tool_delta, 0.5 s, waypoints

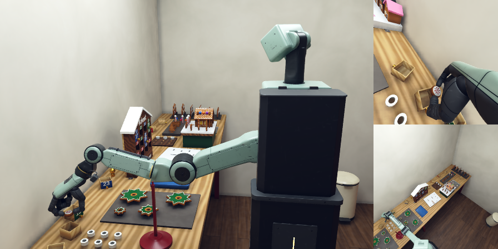R -472 671 1111, 1 100 0, -96 1 -27, 16, tips 22 32 129, 23 81 130, 8 53 80, -13 50 71. Base. Camera 1611, -1 28 96, 100 2 0

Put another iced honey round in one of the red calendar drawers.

R503504522499500500497t500501499i500498499m500500500r500499500 B500500500
